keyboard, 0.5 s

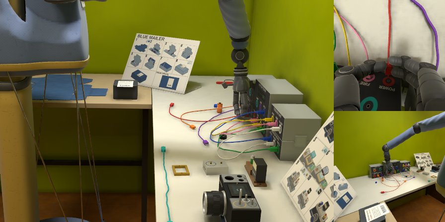R 345 610 1836, 9 98 -16, -4 17 98, 6, tips 0 -18 159, 15 7 160, -15 15 161. Base. Camera 640, 1 31 95, 100 -3 0

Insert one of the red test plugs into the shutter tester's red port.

> d15 f2 w2 e2 j1 x6
